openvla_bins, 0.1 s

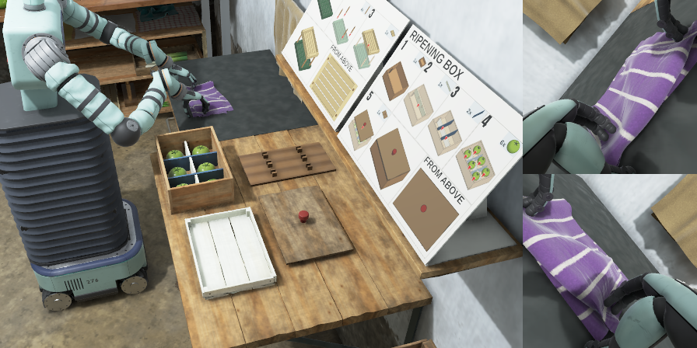R -242 -228 2082, 8 75 66, 90 -33 28, 44, tips 12 12 104, 18 69 105, 3 68 105. L -303 -334 2213, 8 76 64, -98 18 -8, 44, tips 12 -12 104, 18 -68 105, 3 -68 105. Base. Camera 1149, 0 -78 -63

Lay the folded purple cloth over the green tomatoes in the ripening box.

128 128 128 128 128 128 131 128 130 127 128 126 128 128 126 128 128 128 128 128 128 128 131 128 125 128 128 131 128 128 130 128 128 128 128
